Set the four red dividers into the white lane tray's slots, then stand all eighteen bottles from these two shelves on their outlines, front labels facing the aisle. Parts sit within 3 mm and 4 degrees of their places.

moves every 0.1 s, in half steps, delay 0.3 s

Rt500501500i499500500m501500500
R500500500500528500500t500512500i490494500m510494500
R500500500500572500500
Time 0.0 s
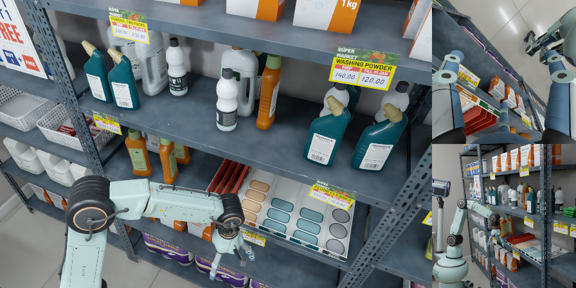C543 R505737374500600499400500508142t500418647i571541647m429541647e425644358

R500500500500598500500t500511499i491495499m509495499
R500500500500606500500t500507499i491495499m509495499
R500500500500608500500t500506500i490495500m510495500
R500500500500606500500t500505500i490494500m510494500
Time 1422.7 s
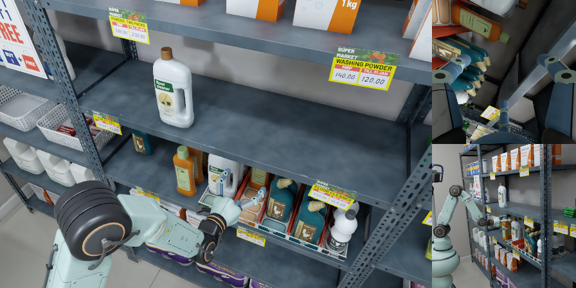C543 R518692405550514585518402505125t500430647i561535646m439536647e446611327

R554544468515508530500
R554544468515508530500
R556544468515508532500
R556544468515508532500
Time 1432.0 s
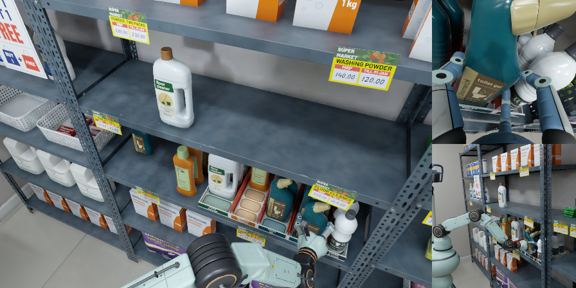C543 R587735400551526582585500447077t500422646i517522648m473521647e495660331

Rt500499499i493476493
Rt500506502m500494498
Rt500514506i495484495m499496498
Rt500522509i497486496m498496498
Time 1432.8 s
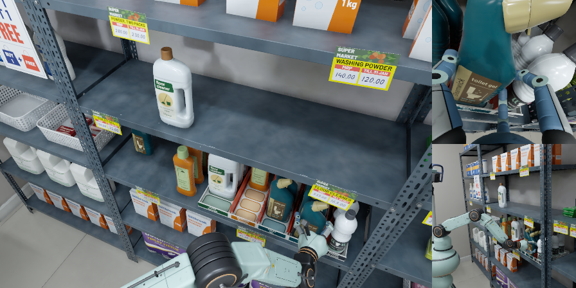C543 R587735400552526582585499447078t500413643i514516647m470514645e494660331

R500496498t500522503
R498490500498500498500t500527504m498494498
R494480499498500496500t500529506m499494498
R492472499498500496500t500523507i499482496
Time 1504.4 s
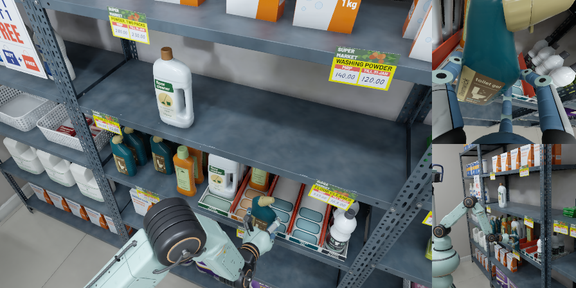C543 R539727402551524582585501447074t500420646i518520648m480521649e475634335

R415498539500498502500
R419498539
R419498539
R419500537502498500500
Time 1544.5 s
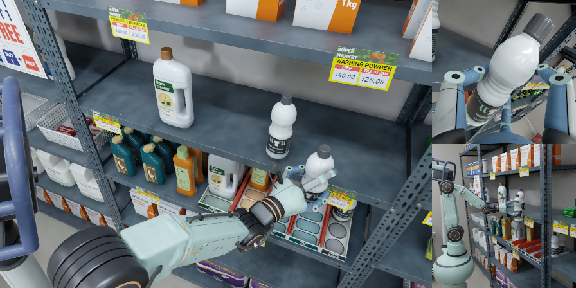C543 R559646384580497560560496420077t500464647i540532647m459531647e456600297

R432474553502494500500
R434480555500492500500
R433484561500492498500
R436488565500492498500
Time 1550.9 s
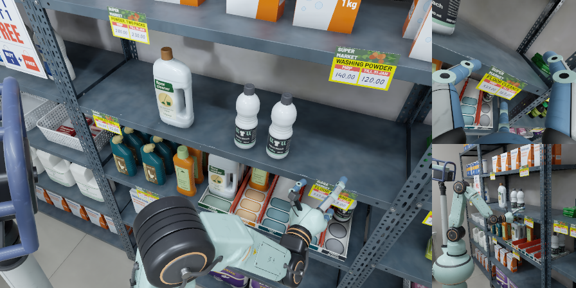C543 R569669384554499584584498446125t500448646i569540647m431540646e483603314

R548596503500510500500
R550594520500510502500
R551590532500510502500
R548588541500510502500
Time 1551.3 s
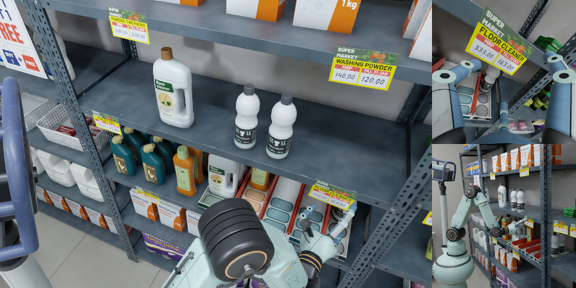C543 R579690379556499583583498444125t500448646i569540647m431540646e506613320

R545584551500510502500
R544580557500510502500
R543578563500510502500
R541570565500510502500
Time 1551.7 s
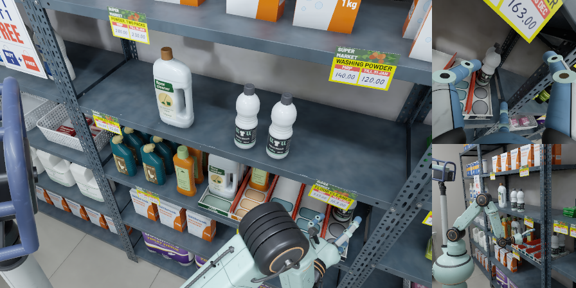C543 R589708384561499579579499439125t500448646i569540647m431540646e524629329

R539562565500508502500
R534540554500506500500
R526522537
R512508519
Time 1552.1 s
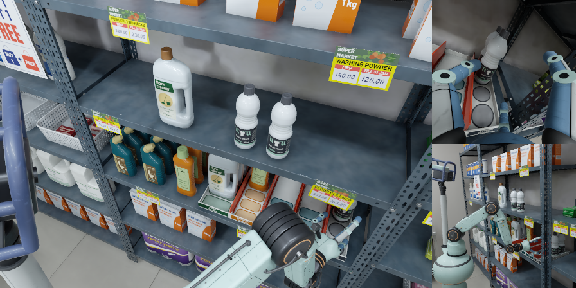C543 R601728398567500574574500433125t500448646i569540647m431540646e531646342

R503500506
hold
hold
Rt500487500i496497500m505497500
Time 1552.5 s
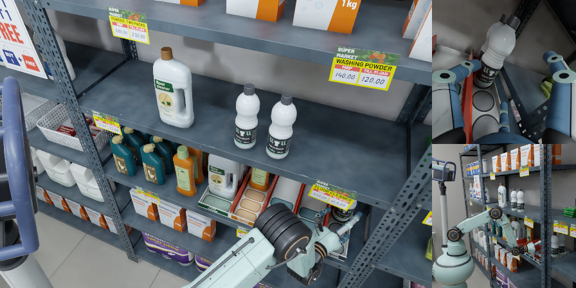C543 R607734407569500572572500431125t500448646i569540647m431540646e533655347

Ri495497500m506497500
Ri495497500m506497500
Ri494496500m507496500
Ri493496500m507496500
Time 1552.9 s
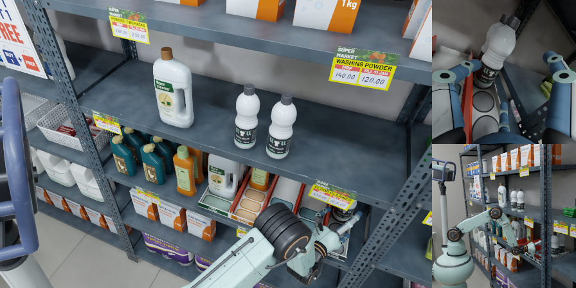C543 R607734407569500572572500431125t500445647i568539647m432539647e533654347

hold
hold
hold
hold
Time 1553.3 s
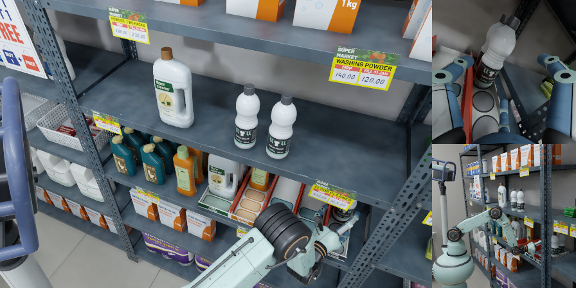C543 R607734407569500572572500431119t500435646i560534647m441534647e533654347

hold
R510500515
R521502532
R527502545
R533500550
R533500546
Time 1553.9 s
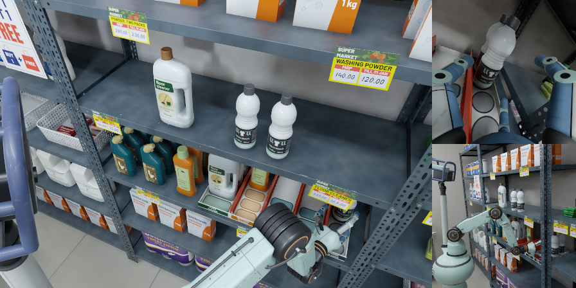C543 R608734408569500572572500431115t500435646i557533647m443533647e533655348

R534500542
R532500538
R531498534
R527500529
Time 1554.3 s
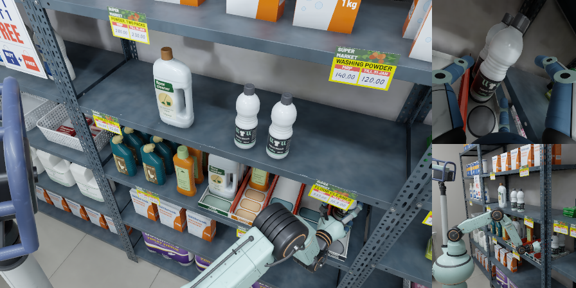C543 R615734419569500572572500431115t500435646i557533647m443533647e533660351

R522500522
R513500511
hold
hold
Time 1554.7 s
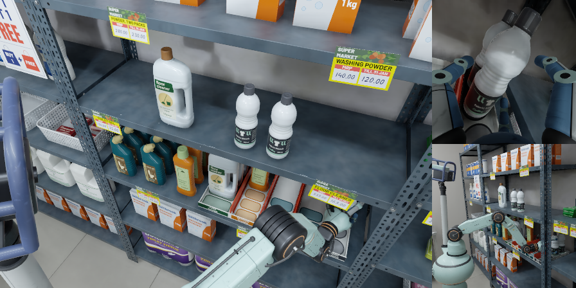C543 R622734426569500572572500431115t500435646i557533647m443533647e534665353

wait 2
Rt500520501i483490501m517490501
Rt500530501i480489501m520488501
Rt500529500i482490500m518490500
Rt500521498i490494499m510494499
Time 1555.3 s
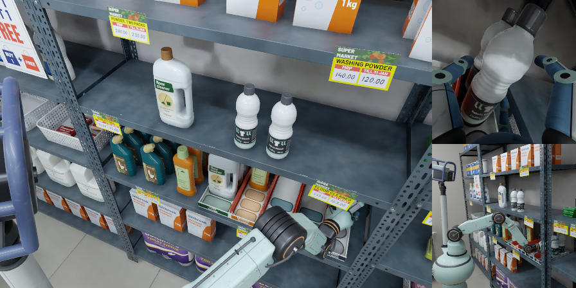C543 R623734428569500572572500431115t500435646i557533647m443533647e534666353

Rt500529494i488491497m514489497
Rt500531493i488489498
Rt500532491m512488498
Rt500532490i490487498m511487498
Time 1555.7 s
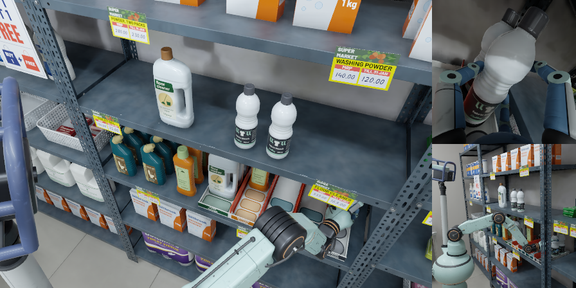C543 R623734428569500572572500431081t500455649i542527648m458527648e534666353

Rt500532489m510486498
Rt500532489i491486498
R502502500498500500500
hold
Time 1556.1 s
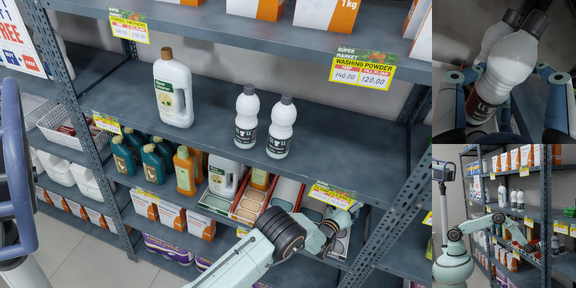C543 R623733428569500572572500431079t500460649i541530647m459530647e534666353

hold
R502494498
R502490498
R502488500
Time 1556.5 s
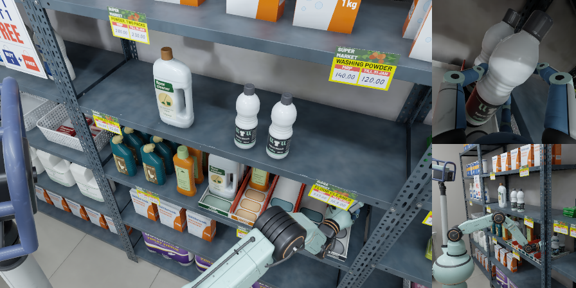C543 R623733428569500572572500431079t500462648i542531647m459531647e534666353

R500490500
hold
hold
hold
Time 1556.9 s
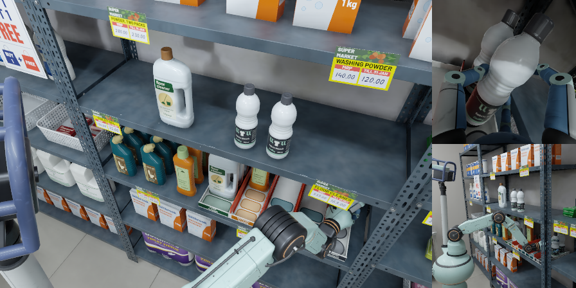C543 R623733428569501572572500431078t500464648i540533647m457531647e534665353

hold
hold
R498496498
R496492496500500498500
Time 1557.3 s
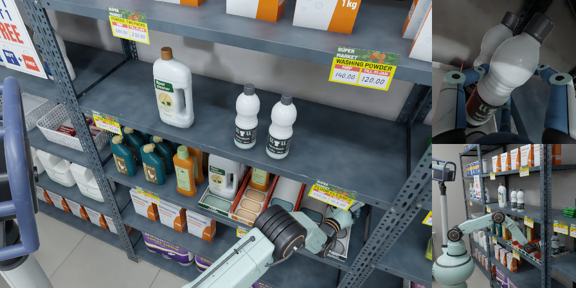C543 R623732428569501572572500431078t500464648i540533647m457531647e534665353

R491486491498500496500
R487482487499500494500
R484476478501500494500
R481474468500500496500
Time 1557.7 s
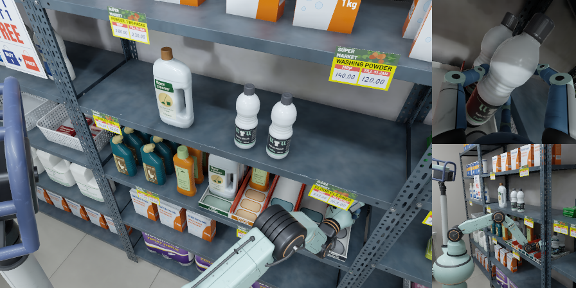C543 R623732427569500572572499431078t500464648i540533647m457531647e534664353

R477468453
R472464441
R467464432500502500500
R461472429500504500500
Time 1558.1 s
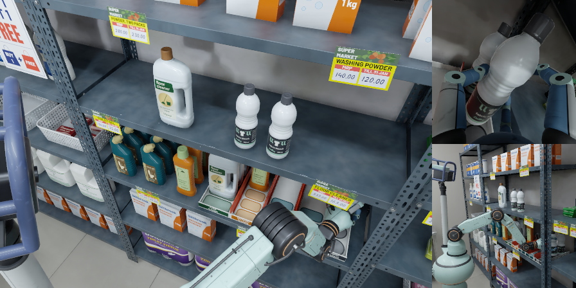C543 R619727423569498572572496431078t500464648i540533647m458532647e532659351

R457480429500504500500
R455482429500504500500
R458478425500506500500
R463474419500506500500
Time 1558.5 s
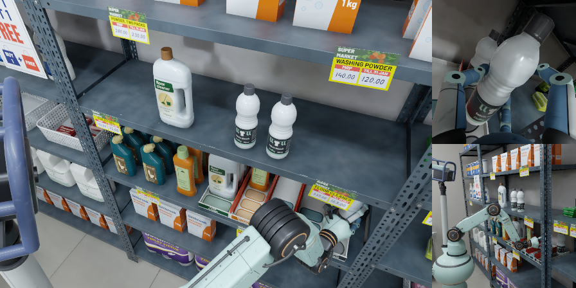C543 R612721408570498571571496430078t500464648i540533647m458532647e530647344

R469468418500506500500
R477464417502506500500
R478454421502504500500
R478442427500504500500
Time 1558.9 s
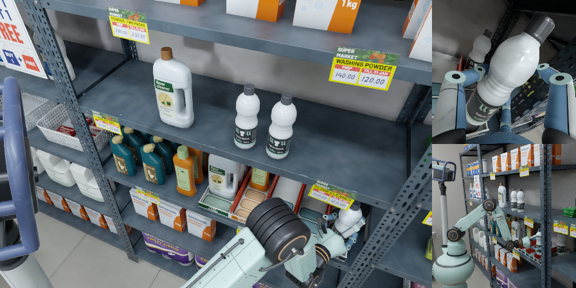C543 R603716392573499568568496427078t500464648i540533647m458532647e527637338

R476422441500506500500
R473408457500506500500
R470398477500506498500
R471396493500506498500
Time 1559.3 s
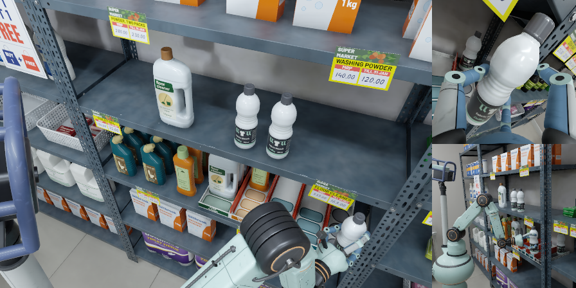C543 R598707374575498566566496425078t500464648i540533647m458532647e521626327

R469396505500506500500
R464398512500506500500
R456400519502506500500
R447406524502508500500
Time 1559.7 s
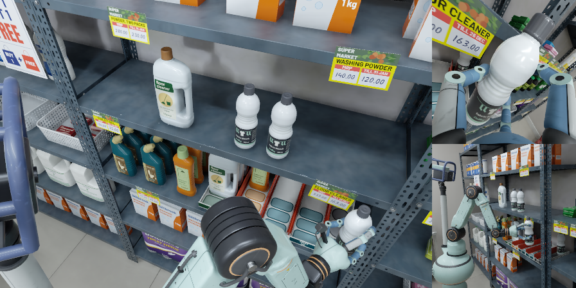C543 R591686368578498562562496422078t500464648i540533647m458532647e502611319

R436418529500510500500
R430426535500508500500
R421434538500506498500
R419440539500504498500
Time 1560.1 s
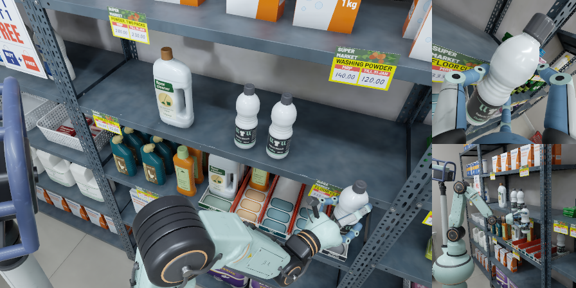C543 R582664372582498558557496418078t500464648i540533647m458532647e477602312

R419444541
R421446544502498500500
R420454548502496500500
R420464550500494500500
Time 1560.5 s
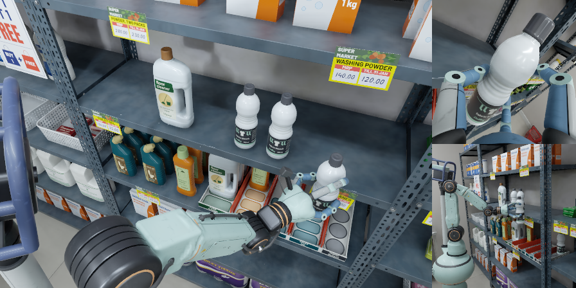C543 R565650380585498553553495415078t500464648i540533647m458532647e460600301

R420472550500492500500
R421478546500492500500
R423482546500492500500
R420484548500490500500
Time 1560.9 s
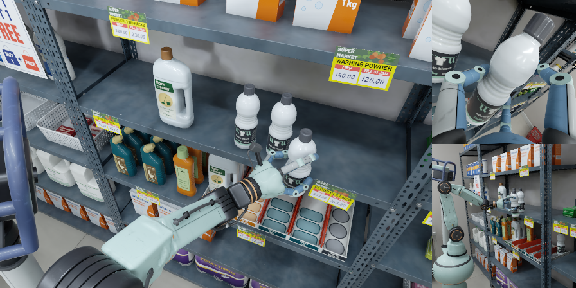C543 R547640390584497555555496416078t500464648i540533647m458532647e457601290

R420488548500490498500
R420488550500492498500
R420490552500492500500
R424492554502492500500
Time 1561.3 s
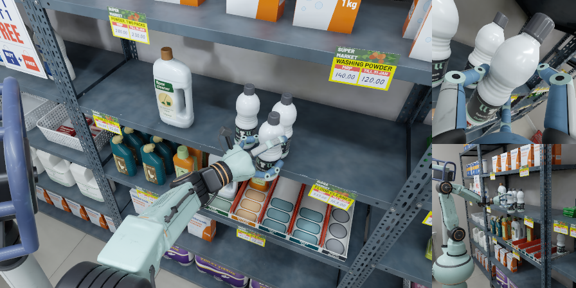C543 R530636401580498560560496420078t500464648i540533647m458532647e461601288

R427492558502490500500
R433492563500490500500
R442492570500492498500
R455494578500492498500
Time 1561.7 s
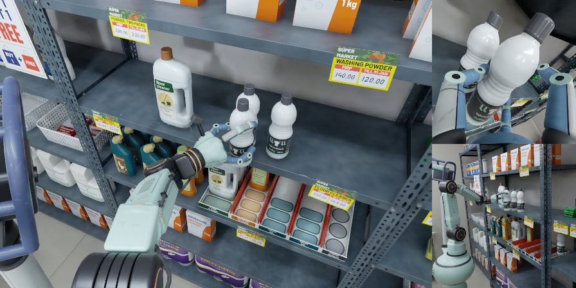C543 R512634413577497564564497423078t500464648i540533647m458532647e466600294

R468494587500492500500
R478494588500492500500
R486498573502492500500
R492504551502494500500
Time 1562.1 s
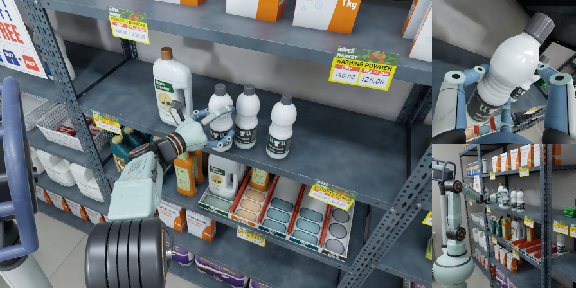C543 R500633426573497568568496427078t500464648i540533647m458532647e465600307

R497512528
R501518508
R502520498
R500520498
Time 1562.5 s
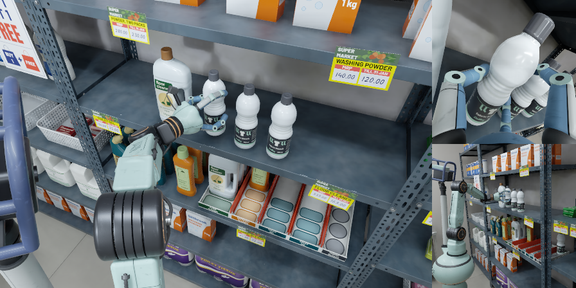C543 R496633445570497572572497430078t500464648i540533647m458532647e464602320

R500512500
hold
R500498498
hold
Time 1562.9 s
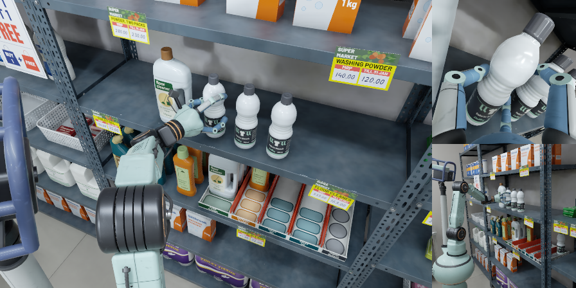C543 R496638446569497572572497431078t500464648i540533647m458532647e463603323

hold
hold
hold
R500500498
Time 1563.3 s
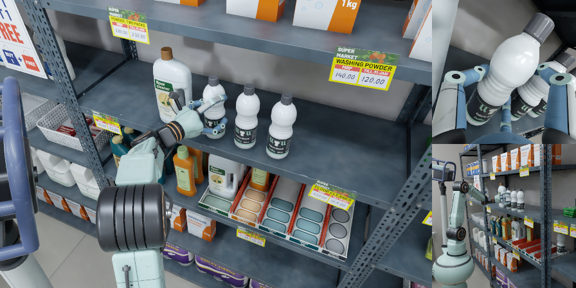C543 R496638446569497572572497431078t500464648i540533647m458532647e463603323

R500502498
R500502500
hold
hold
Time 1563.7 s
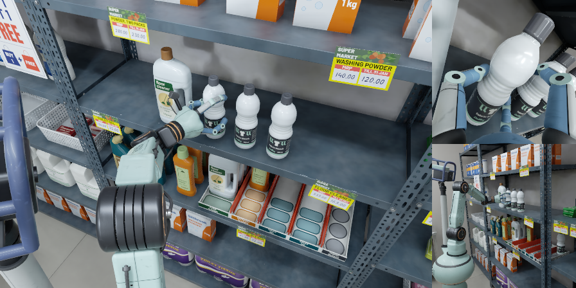C543 R496638446569497572572497431078t500464648i540533647m458532647e463603323

hold
hold
Rt500476499i512507500m489506500
Rt500472499m490505501
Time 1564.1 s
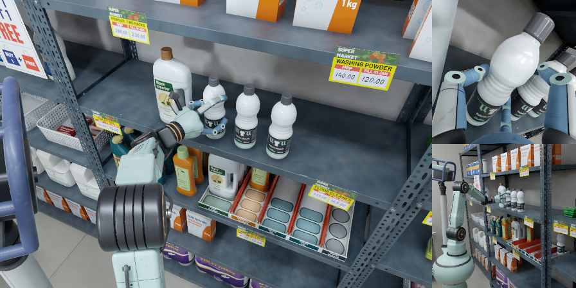C543 R496639446569497572572497431078t500464648i541533647m458532647e463603324

Rt500469499i514509499m488506500
R500502500t500483497i510507499m489506499
R500502500t500501499i508501500m491503500
Rt500510500i507498501m492500500
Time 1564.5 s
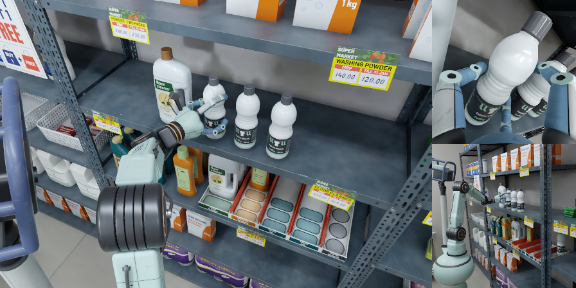C543 R496639446569497572572497431097t500449648i547536647m453535647e463603324

Rt500510501i507497501m493499501
Rt500506501i506498501m493499500
Rt500503500i507500500m493501500
Rt500503500i506501500m495501500
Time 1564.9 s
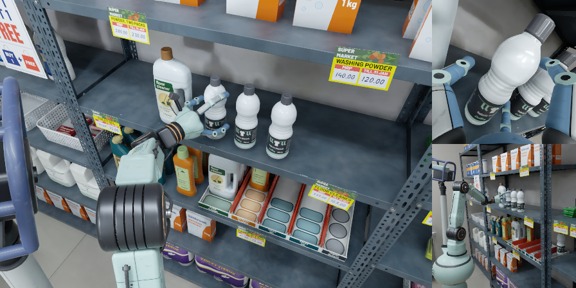C543 R496639446569497572572497431120t500439646i559540647m441540647e463603324

Ri504501499m497501499
hold
R498500496
R486500480t500501500m499500500
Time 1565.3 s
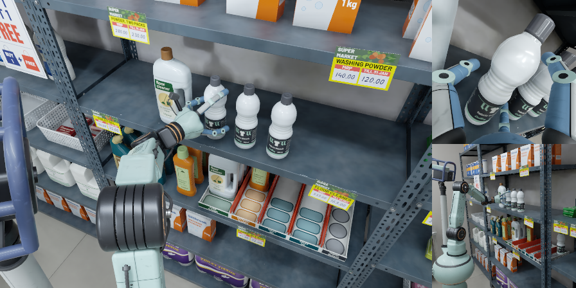C543 R496639446569497572572497431125t500445647i568540647m432540647e463603324

R472500461
R463504450
R462512446500502500500t500501499
R474536445500506502500
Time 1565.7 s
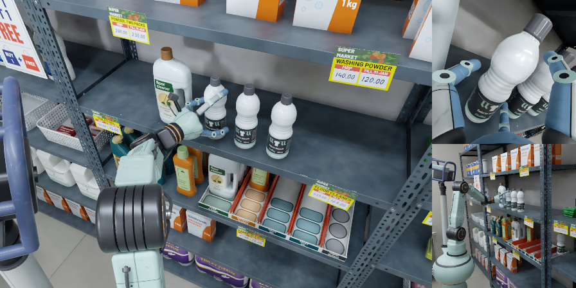C543 R495639445569497572572497431126t500447647i569540647m431540646e463603322

R490562445500508502500
R504578446500510500500
R514588447500512500500
R521588454500512502500
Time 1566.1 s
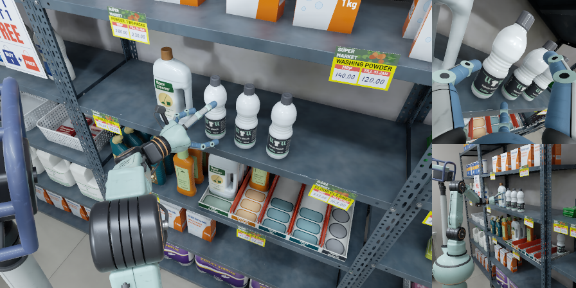C543 R487643432570498571571497430125t500448646i569540646m430540647e463602316

R524584462500512502500
R529580475500512500500
R536574486500510500500
R545568497500510502500
